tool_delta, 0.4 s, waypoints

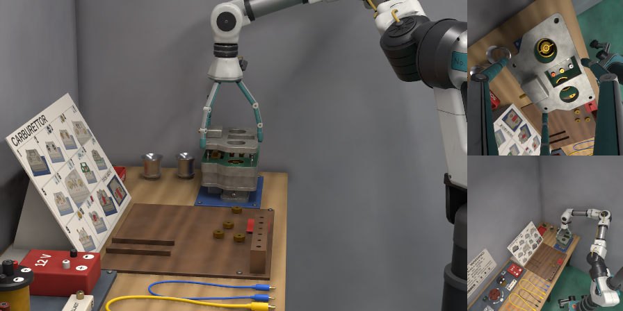R -14 503 1888, 0 100 0, 47 0 -88, 171, tips 0 -94 200, 78 45 200, -80 46 200. Base. Camera 644, 1 28 96, 100 -2 0

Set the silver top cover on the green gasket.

R505496502499501505485t500513504i486491504m515489504 B500500500
